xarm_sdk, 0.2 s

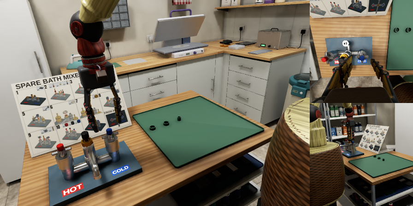R 534 390 182, 0 0 -100, -8 -100 0, 65. Base. Camera -20 533 486, 78 -46 -42, -54 -84 -7
arm.set_servo_cartesian([534.0, 390.3, 182.4, 179.9, 0.0, -4.4])
arm.set_gripper_position(419)
base.move(0.0, 0.0, 0.0)

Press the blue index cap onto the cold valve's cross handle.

arm.set_servo_cartesian([518.6, 411.5, 212.5, 179.8, 0.1, -4.4])
arm.set_gripper_position(676)
base.move(0.1, 0.1, 0.0)
